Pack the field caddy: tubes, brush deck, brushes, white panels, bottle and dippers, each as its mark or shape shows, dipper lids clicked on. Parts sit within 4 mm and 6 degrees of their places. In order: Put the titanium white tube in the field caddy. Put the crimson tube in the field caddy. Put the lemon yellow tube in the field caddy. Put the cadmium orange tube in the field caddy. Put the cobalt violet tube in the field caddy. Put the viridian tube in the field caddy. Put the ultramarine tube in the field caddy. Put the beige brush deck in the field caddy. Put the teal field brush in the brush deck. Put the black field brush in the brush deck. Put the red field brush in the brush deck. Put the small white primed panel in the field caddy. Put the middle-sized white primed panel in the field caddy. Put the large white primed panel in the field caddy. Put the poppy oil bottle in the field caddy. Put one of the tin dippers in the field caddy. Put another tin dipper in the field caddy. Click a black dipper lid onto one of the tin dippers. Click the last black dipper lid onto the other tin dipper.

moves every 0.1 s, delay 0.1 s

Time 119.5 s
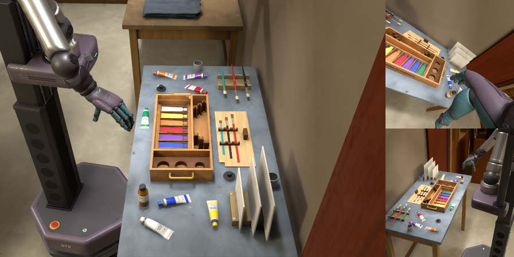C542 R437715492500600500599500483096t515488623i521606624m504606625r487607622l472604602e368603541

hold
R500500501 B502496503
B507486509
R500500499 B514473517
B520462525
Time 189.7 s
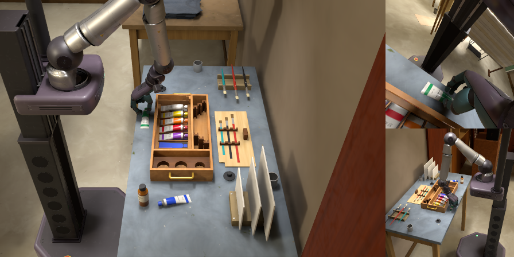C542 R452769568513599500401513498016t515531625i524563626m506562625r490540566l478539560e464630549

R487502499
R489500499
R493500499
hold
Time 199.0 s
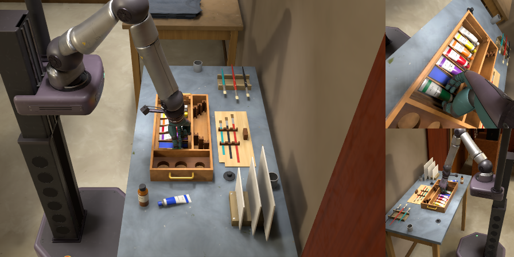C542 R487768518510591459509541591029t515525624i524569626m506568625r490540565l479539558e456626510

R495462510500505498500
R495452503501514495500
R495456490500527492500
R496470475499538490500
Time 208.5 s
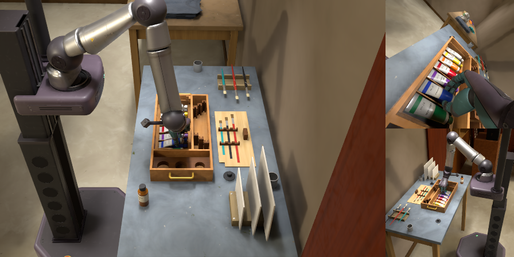C542 R487769527510599501502499600022t516526625i525564626m506564625r490543556l478542551e467636524

hold
Rt501510498i499494498m499497499
Rt499500500i499500500m500499500
Rt500498500i500502500m500502500
Rt500497500i500503500m500503500
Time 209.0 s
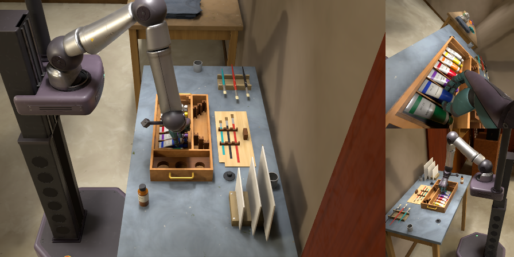C542 R487769527510599501502499600024t515525625i524564627m506564625r490543556l478542551e467636524

hold
Rt501500500i500503500m500501500r500499501l500500501
Rt500502500i500503499r500498504l500499504
Rt500503500i499501499m500501500r500497505l501497504
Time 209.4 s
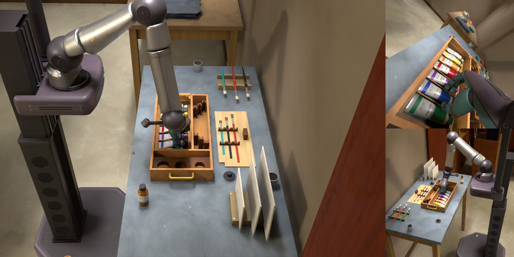C542 R487769527510599501502499600029t516523625i525568626m506567625r490542556l478542551e467636524

R499500500r500499506l500499504
Rl500500502
Ri500499500r500500502l500500502
Rr500500502
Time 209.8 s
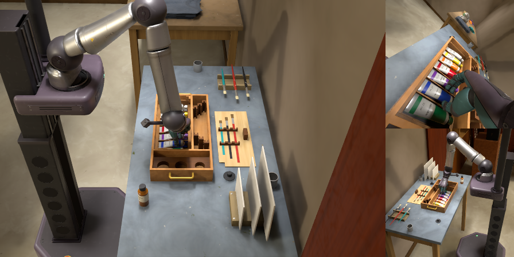C542 R487769527510599501502499600027t516526625i524568625m506568625r490540563l478540556e467636524

R499497500t499495500i500504500m500505500r500500502l501500502
R497484500r500500502
R498469500500502500500r500500502l501500502
R511461503499510501500
R527463507497520502500
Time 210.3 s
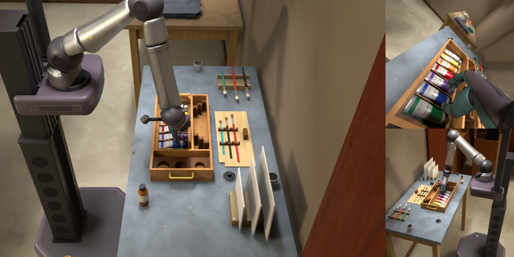C542 R487763527510599501503499600036t515521625i524572625m506572625r490540565l479540558e465632525

R547475511493532505500l500499501e488481532
R560487514489540507500e496492543
R569495516488545510500
R573498517489547510500
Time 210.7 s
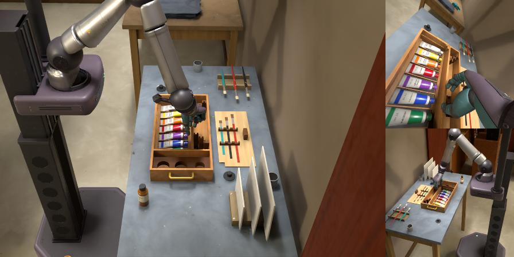C542 R502755530502599490538509592036t515521625i524572625m506572625r490540566l478539560e461625533

R575498517494548508500
R576498516500549503500e514525540
R575499515505549496500e513525529
R573500513507549490500e512524521
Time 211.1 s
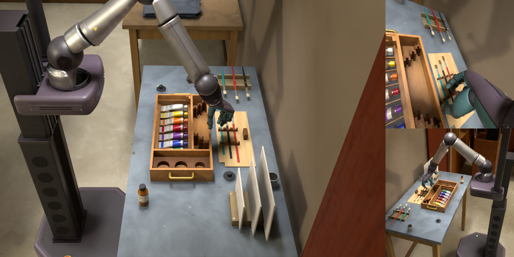C542 R527755536486598488579519558036t515521625i524572625m506572625r490540566l478539560e464630549

R569505512506547487500e512526519
R563511511504543486500e513530520
R544522509502530490500e514531513
R523529504501517494500e514528504
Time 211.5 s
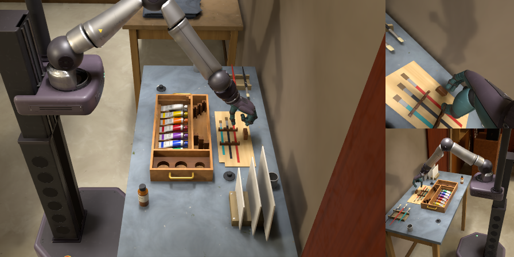C542 R550757541496600499599504511036t515521625i524572625m506572625r490540566l478539560e468639556

R508524501
R501514498
hold
R499501499500500499500
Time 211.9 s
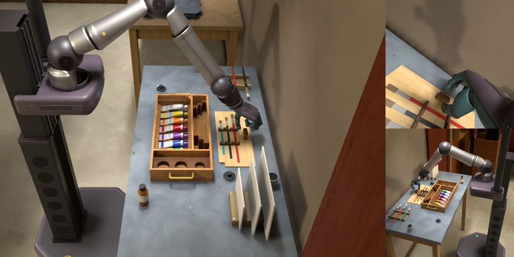C542 R554764541499600500600501502036t515521625i524572625m506572625r490540566l478539560e471646557

hold
hold
hold
hold
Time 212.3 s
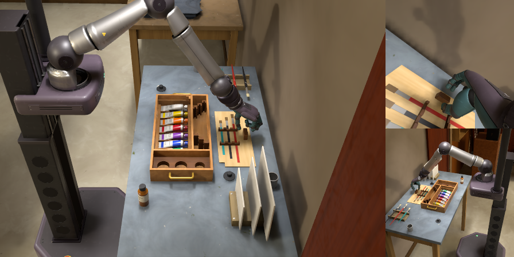C542 R554764541500600500600500502036t515521625i524572625m506572625r490540566l478539560e472646557

R499509499t500507500i500495500m500495500
R499516499
R499517498t500507500i500495500m500495500
R499511498t500506500i500494500m500495500
Rt500505500i500495500m500495500
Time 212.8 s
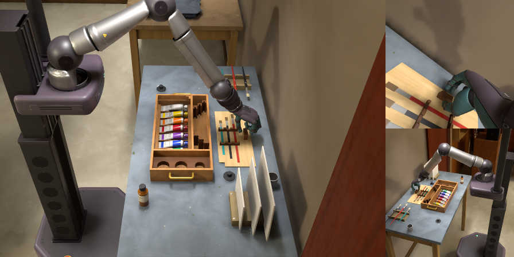C542 R554768541500600500600500502025t515527625i524567626m506568625r490540566l478539560e473649557

Rt500505500i500494500m500495500
R499500500t500506500i500494500m500495500
Rt500506500i500494500m500495500
Rt500502499i500498499m500499500
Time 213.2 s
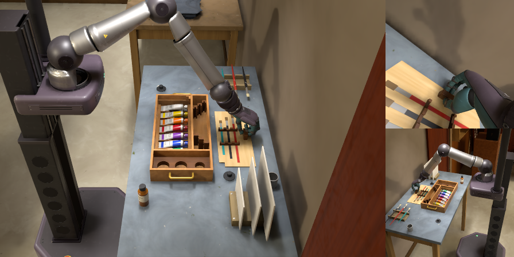C542 R554770541500600500600500502014t515533625i524561626m506562625r490540566l478539560e473650557

Rt501511496i499494498m500496498r500500499l501501499
Rt502521492i498490496m500492496r500500497l501500497
Rt503528489i497487495m499489495
Rt503526489i497487495m499489495r500500497l501500497
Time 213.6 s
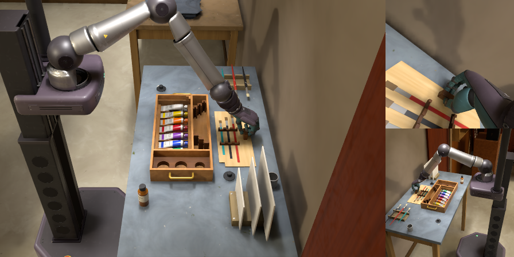C542 R554770541500600500600500502011t515534625i524560626m507561625r490540565l479539558e473650557

Rt503526489i498486495r500500497l501501497
Ri498486495
Rr500500497l500500498
Rl500500498
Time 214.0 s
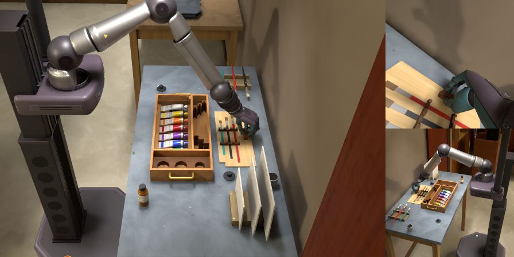C542 R554770541500600500600500502010t515535624i524560626m506561625r490540561l479540555e473650557

Rr500501497l500500498
R498490499500499500500
R497475499500498500500
R494457499500495500500m499488495r500501498l500501499
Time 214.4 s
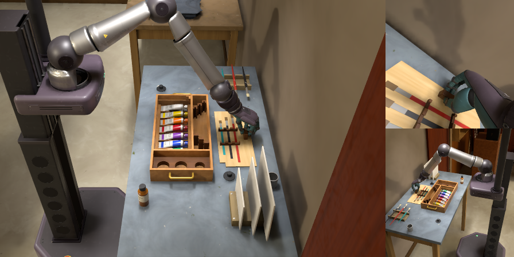C542 R554769541500600500600500502010t515535624i524560626m506561625r490541558l479540552e473650557

R489443500500490500500
R485436500500485500500
R482433500501482501500r499501499l500501499
R477436501501477501500e472459494
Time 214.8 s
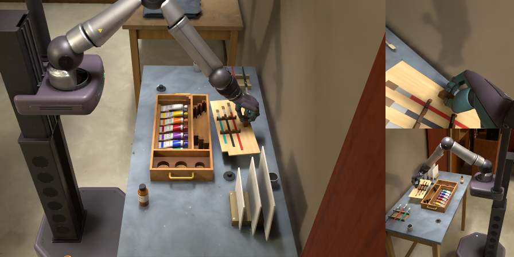C542 R551750542500600500599500514010t515535624i524560626m505560625r490542556l479541551e467637555

R471441501501471502500
R466452502501465502500
R463466502501461502500
R462480502501459502500
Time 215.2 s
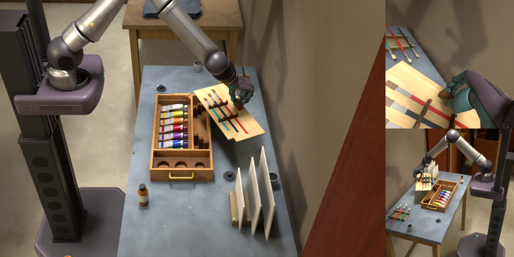C542 R542732542499600500589501546010t515535624i524560626m505560625r490542556l478541551e458624552

R462490502502458501500
R461496503502458501500e502500484
R461499503502458501500
R461500503502457501500
